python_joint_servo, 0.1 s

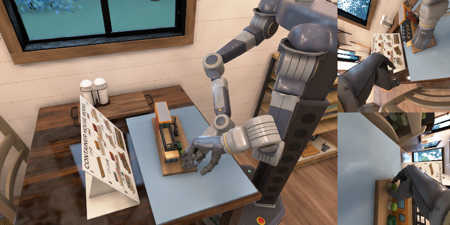R joints -37 60 -98 51 15 -55 45, 397 271 45, 51 -21 -84, 39 92 0, 8, tips 15 30 124, 15 61 125, 7 45 63, -10 43 56, -22 42 51. L joints 70 24 -11 111 53 -110 -82, 365 439 245, 32 25 -91, -70 71 -5, 19, tips 15 -23 124, 16 -71 125, 7 -43 74, -10 -40 66, -22 -39 60. Torso joints 637. Base. Camera 413 890 787, 8 -79 -61, -99 -10 1
right.servo_j([-0.646, 1.041, -1.714, 0.892, 0.257, -0.957, 0.791])
right.gripper.move(0.008)
right.move_thumb(0.015, 0.030, 0.124)
right.move_index(0.015, 0.061, 0.125)
right.move_middle(0.007, 0.045, 0.063)
right.move_ring(-0.010, 0.043, 0.056)
right.move_little(-0.022, 0.042, 0.051)
left.servo_j([1.225, 0.420, -0.189, 1.929, 0.931, -1.926, -1.436])
left.gripper.move(0.019)
left.move_thumb(0.015, -0.023, 0.124)
left.move_index(0.016, -0.071, 0.125)
left.move_middle(0.007, -0.043, 0.074)
left.move_ring(-0.010, -0.040, 0.066)
left.move_little(-0.022, -0.039, 0.060)
torso.move(0.637)
base.move(0.000, 0.000, 0.000)

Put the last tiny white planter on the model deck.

right.servo_j([-0.642, 1.042, -1.714, 0.896, 0.259, -0.958, 0.788])
right.gripper.move(0.000)
right.move_thumb(0.015, 0.033, 0.124)
right.move_index(0.015, 0.059, 0.125)
right.move_ring(-0.010, 0.044, 0.056)
right.move_little(-0.021, 0.042, 0.051)
left.move_index(0.016, -0.070, 0.125)
left.move_middle(0.006, -0.043, 0.074)
left.move_little(-0.021, -0.039, 0.060)
